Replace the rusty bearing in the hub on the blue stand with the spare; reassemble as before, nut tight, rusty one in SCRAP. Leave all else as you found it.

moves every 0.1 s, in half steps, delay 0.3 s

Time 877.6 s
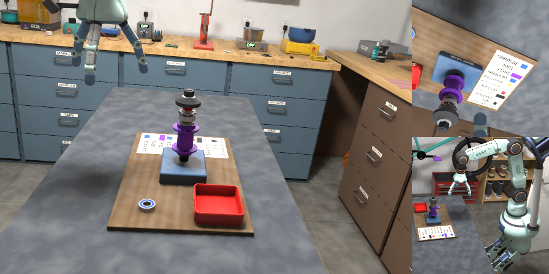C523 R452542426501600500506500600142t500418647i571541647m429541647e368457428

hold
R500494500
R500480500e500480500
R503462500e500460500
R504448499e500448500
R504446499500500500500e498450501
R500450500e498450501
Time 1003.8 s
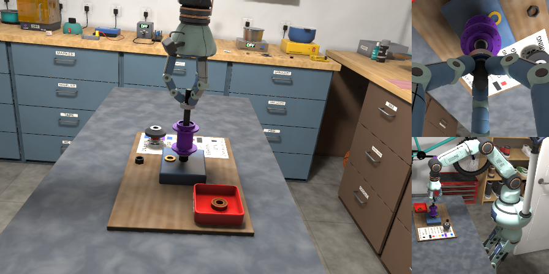C523 R496554428501600500446500584015t500485645i512507644m485508645e415461419

R499540498
R499536498
R499536498
R499536498
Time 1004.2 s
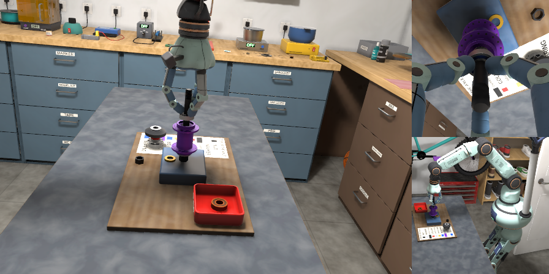C523 R496560428501600500446500584015t500485645i512507644m485508645e417463419

R499534498
R499530498
hold
hold
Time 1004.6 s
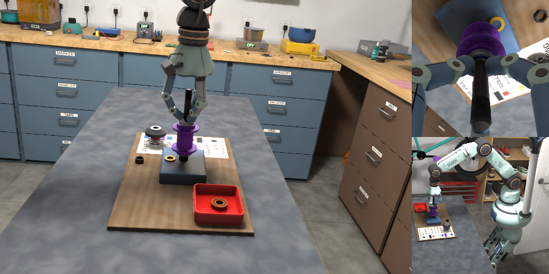C523 R496564428501600500446500584015t500485645i512507644m485508645e418464419

R499518498t500501500i500500501m503498499
R499510498t500495501i505502502m498501500
R499500498t500490501i509505502m493504501
R499492498t500488501i511506502m491505501
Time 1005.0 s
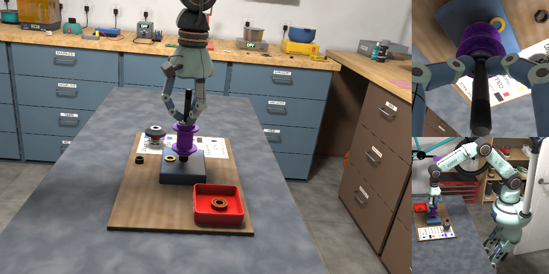C523 R496564428501600500446501584015t500485645i512507644m485508645e418464420

R500488500t500490501i511506502
R496486501t500496500i506503501
R474490499t500499500i502501500
R453496498
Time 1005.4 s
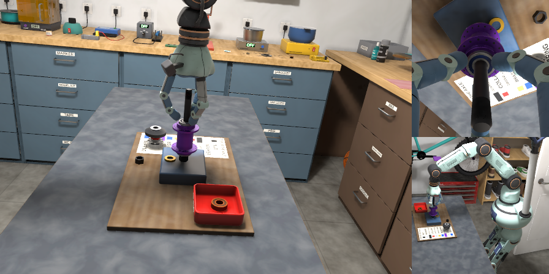C523 R496563428500600500446500584032t500475646i520512646m479512646e418464419

R448498497500506500500
R450500497501518502500
R453506498504544502500
R452514496507568502500
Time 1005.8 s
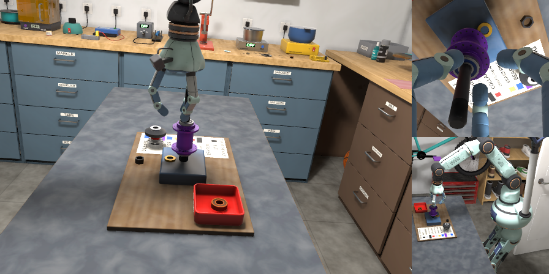C523 R489561428500600500446500584038t500473646i523513646m476513646e414460419

R456520495508578501500
R464522495508580501500
R476524498509580498500
R487524500508580497500
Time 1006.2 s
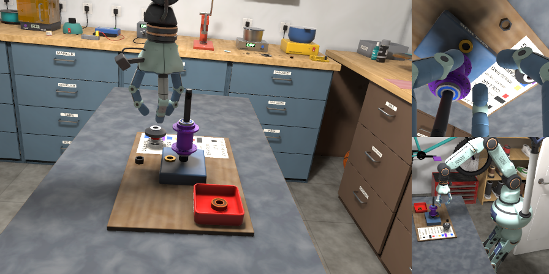C523 R479563427500600504481496598038t500473646i523513646m476513646e407454418

R494526499509582496500
R497528500508584494500
R502532499508582494500
R506534501508580494500
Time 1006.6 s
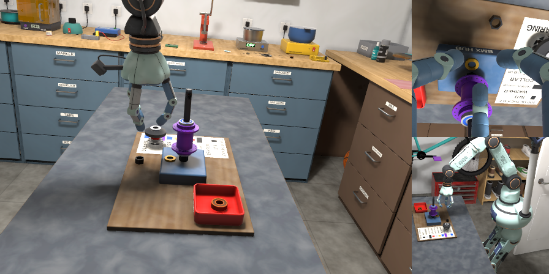C523 R475568427506599509540490591038t500473646i523513646m476513646e404452416

R510538500507576492500
R516544501504570492500
R518544501504560492500
R520540503502550493500
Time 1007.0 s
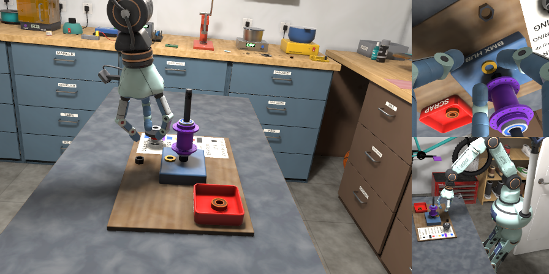C523 R476575427516598509584482551038t500473646i523513646m476513646e405452416

R513524500502530496500
R506510501500512497500
R502502499499504498500
hold
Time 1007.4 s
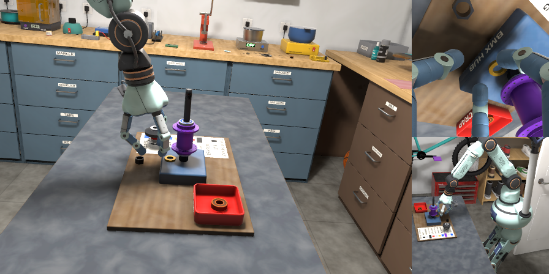C523 R480584427523597503596477513038t500473646i523513646m476513646e410456418

R500500500
hold
R500500500
R510504500
R520506500500498500500
